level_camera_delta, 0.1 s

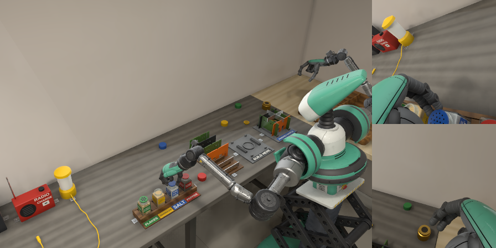R 689 829 1729, -44 88 -17, -57 -13 81, 60, tips 16 9 125, 24 84 125, 6 84 125, -10 41 66, -22 39 59. L -67 1025 1064, 0 100 0, 98 0 -20, 27, tips 15 -24 124, 24 -66 125, 6 -67 125, -10 -42 56, -22 -42 51. Base. Camera 1130, 0 56 83, 100 0 0

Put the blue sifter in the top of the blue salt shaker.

R500500500500500500501t500499500i500499500m500500500r500500500l501500500 L500501500500500500503t500502500i500498500m500498500r500500500l501500500 B500500500
